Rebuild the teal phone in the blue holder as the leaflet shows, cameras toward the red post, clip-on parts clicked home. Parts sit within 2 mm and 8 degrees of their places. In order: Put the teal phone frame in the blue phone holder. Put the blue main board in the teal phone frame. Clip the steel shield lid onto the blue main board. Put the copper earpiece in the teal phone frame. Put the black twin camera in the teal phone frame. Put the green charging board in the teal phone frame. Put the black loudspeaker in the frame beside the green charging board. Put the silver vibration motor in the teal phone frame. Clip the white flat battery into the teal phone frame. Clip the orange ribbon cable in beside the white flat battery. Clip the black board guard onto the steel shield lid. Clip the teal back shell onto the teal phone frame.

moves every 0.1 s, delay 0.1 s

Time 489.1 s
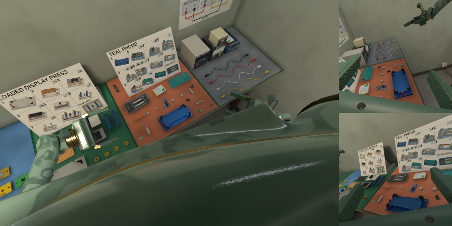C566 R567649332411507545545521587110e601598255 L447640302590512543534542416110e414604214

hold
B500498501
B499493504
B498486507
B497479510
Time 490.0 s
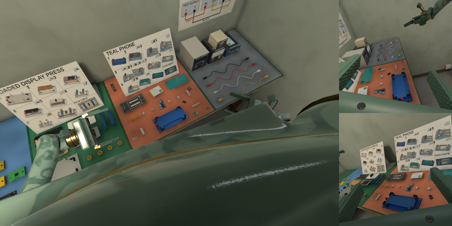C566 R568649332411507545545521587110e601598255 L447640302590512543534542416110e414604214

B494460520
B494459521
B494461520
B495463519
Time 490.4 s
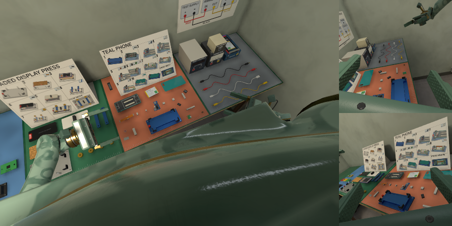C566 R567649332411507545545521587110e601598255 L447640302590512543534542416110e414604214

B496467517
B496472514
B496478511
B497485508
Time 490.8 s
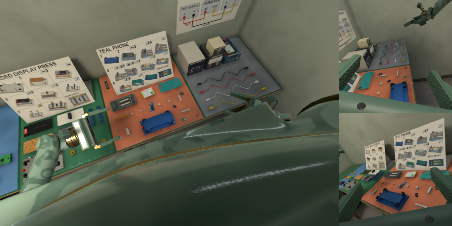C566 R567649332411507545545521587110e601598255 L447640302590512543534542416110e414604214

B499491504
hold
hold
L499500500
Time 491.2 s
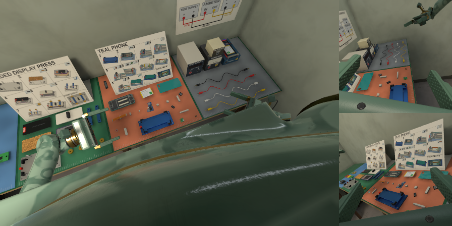C566 R568649332411507545545521587110e601598255 L447640302590512543534542416110e414604214

hold
hold
hold
hold
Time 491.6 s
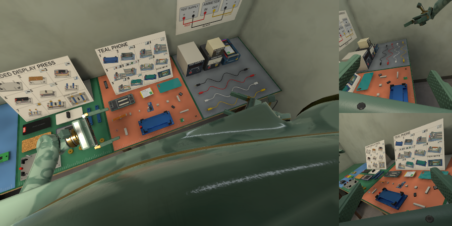C566 R567649332411507545545521587110e601598255 L447640302590512543534542416110e414604214

hold
hold
hold
hold
L500501502500500501500
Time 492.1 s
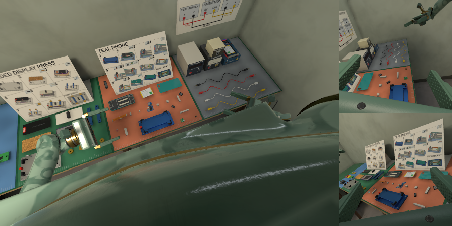C566 R567649332411507545545521587110e601598255 L447640302590512543534542416110e414604214

L499503505501500504500
L499505508502500506500
L499507511503499509500
L498510514503499512500e496498508
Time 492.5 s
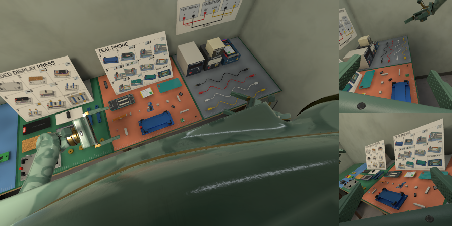C566 R568649332411507545545521587110e601598255 L447641304589517543531546417110e414604216

L496511518504499514500e494497511
L494512521506500517500e495498513
L491513525508500520500e496497514
L488512529509499523500e495496516
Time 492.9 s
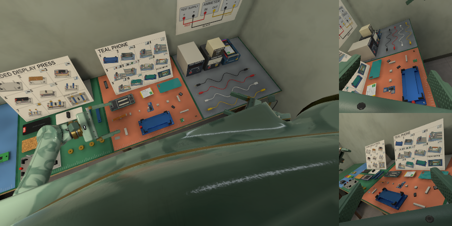C566 R567649332411507545545521587110e601598255 L445646313582534545519559421110e412603222

L485510533511499526500e495495517
L480507537514499528500e495495518
L476502541516500531500e494494520
L473495545518501533500e493492521
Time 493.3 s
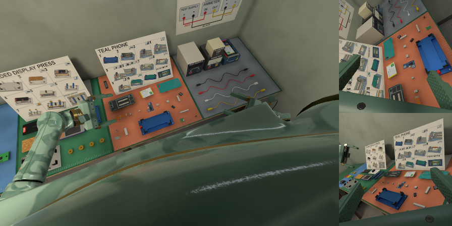C566 R567649332411507545545521587110e601598255 L437651328565554554493575434110e410601231

L470487550522502536500e493490522
L468477553524502538500e494489523
L468465554526503540500e494488523
L471453555529505542500e493486524
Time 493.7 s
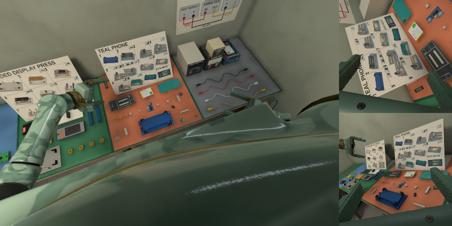C566 R567649332411507545545521587110e601598255 L424644350535561571448576461110e407596241

L476441554531507543500e493485524
L483430551532508544500e494484524
L493421546533510546500e495482524
L504417539534512548500e495481523
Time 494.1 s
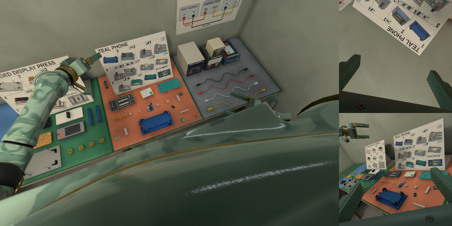C566 R568649332411507545545521587110e601598255 L415617373512537592406535498110e404588252

L515418531535513550500e496481522
L525424521535515553500
L534434512534516556500
L539449504533517557500
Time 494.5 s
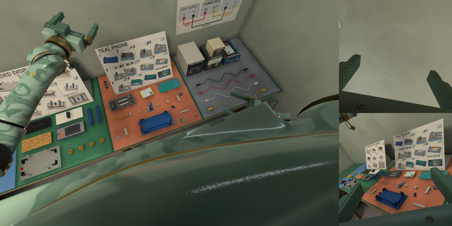C566 R567649332411507545545521587110e601598255 L423583386520498598413454517110e402579261

L544463496532518557500
L545477490531519557500
L543491485529521556500e497478514
L538503482527522554500e498479513
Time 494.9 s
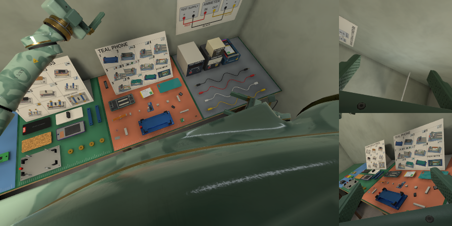C566 R567649332411507545545521587110e601598255 L442569384555488583484401496110e400569268

L530515480524523551500e498478512
L519523479521523549500e497477511
L509528479519524546500e498477510
L498531479515524543500e498478509
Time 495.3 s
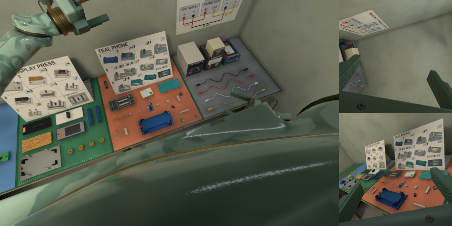C566 R567649332411507545545521587110e601598255 L453576376579516559548424457110e399560273

L488531481512522540500e498479508
L480529482509521538500e499480508
L474526484506520534500e500480507
L470522485504518531500e500483507
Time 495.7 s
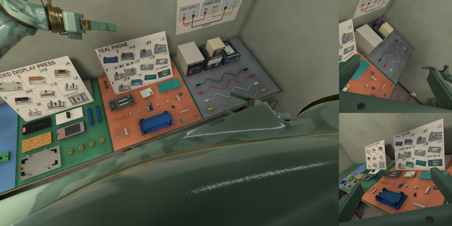C566 R567649332411507545545521587110e601598255 L447589368575554538561467428110e398552275

L468517487502516528500e500484504
L468513488500514524500e501485504
L470510490499512521500e502488504
L473506491499510518500
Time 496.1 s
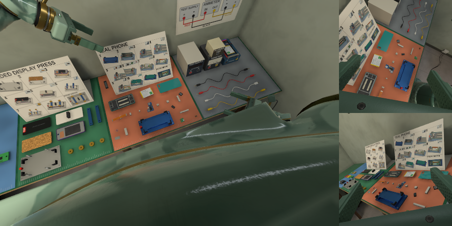C566 R567649332411507545545521587110e601598255 L434596362556579525550492414110e398546277

L477504492499508515500
L481502494499506511500
L486501496499504507500
L492501498499502505500e502500502
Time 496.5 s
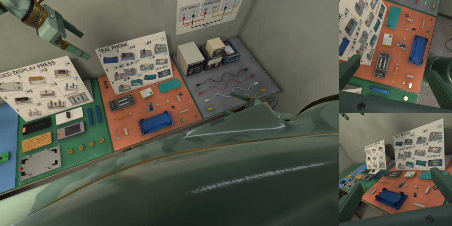C566 R567649332411507545545521587110e601598255 L424598359541589518541500409110e397542277

L497500499
hold
hold
hold
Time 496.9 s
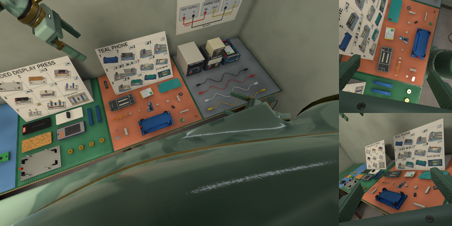C566 R567649332411507545545521587110e601598255 L423598359539591517540500408110e398543278

R498499501500499500500
R491496505500497501500
R482492511499494501500
R472487516498490501500
R463482520498486500500
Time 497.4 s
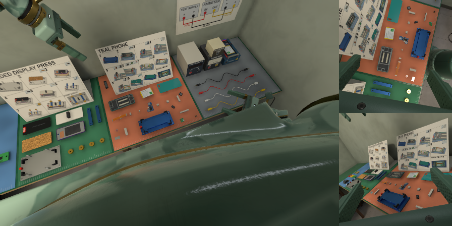C566 R562647335408506539539522589110e601598260 L423598359539591517540500408110e398543278

R455477523497483499500
R450472523497481497500
R448468521497480494500
R449465518497480490500
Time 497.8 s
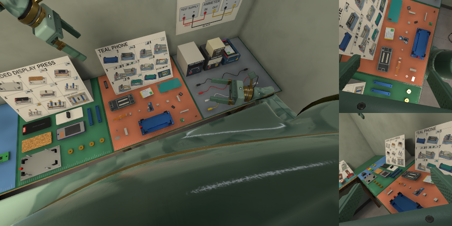C566 R541636345401510513515526596110e600597276 L423598359539591517540500408110e398543278

R452464515497480486500e501482548 L500499499
R457465512498482483500e502476549
R464466510500485480500e502472547
R473468508501489477500e503468543
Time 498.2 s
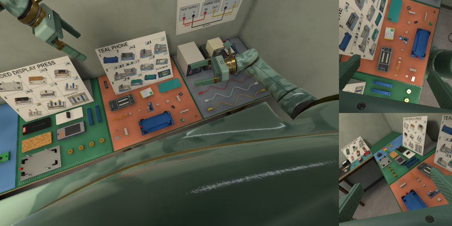C566 R521621351406531484493529596110e600587297 L423598359539591517540500408110e398543277

R482471507502494476500e505463539
R491474508504498475500e506460534
R499477509505502475500e507459529
R506479510506506477500e509459522
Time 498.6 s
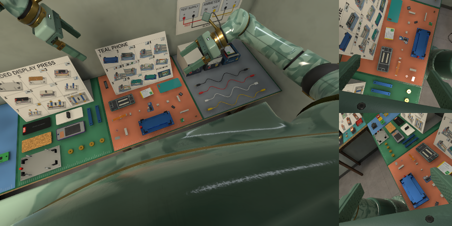C566 R514609355425563479496527596110e602571312 L423598359539591517540500408110e398543277

R511480510507508480500e510460516
R515481510507510482500e511461511
R518483509507512485500e511465506
R518484508506513488500e512470501
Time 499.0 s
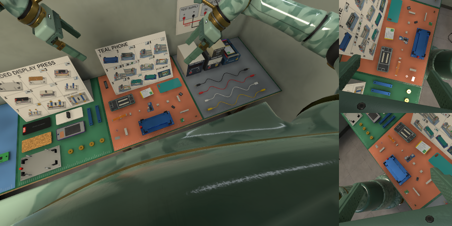C566 R519601359446584495515515598110e607554317 L423598359539591517540500408110e398543277

R518486507506512491500e510475499
R516488506505511493500e509479498
R514490504504510495500e508483497
R511492503503508496500e506488497
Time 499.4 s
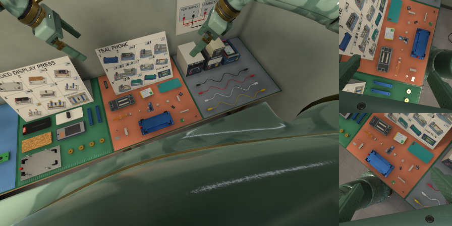C566 R527596362458590512534504594110e611544316 L423598359539591517540500408110e398543278

R508494502502505498500e505491497
R504497501501503499500
R502498500501501499500
hold
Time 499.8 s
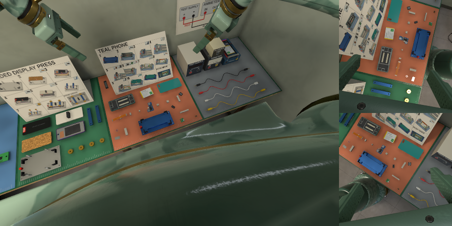C566 R530594363461591517541500591110e612542315 L423598359539591517540500408110e398543277

hold
hold
R500501500 L500501500
R500504500e500506500 L500504500e501503501
R500508499e500511500 L500508499e500506500
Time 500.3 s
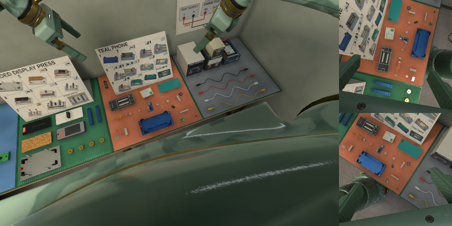C566 R530594364462591517541500591110e612542315 L423598359539591517540500408110e398543278

R500511499e500514500 L500511499e499510500
R500513499e500516500 L500513500e499513500
R500516500e500519500 L500516500e500517501
R500519500e500520500 L500518500e500518500
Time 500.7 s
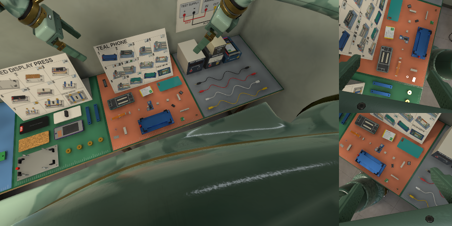C566 R530594363462591517541500591110e612543315 L423598359539591517540500408110e398542278

R500522500e500521500 L501522499e500519500
R500522499e500521500 L501521499e500519500
R500518499e500519500 L500518499e499518501
R500518499e500519500 L500519499e499518501
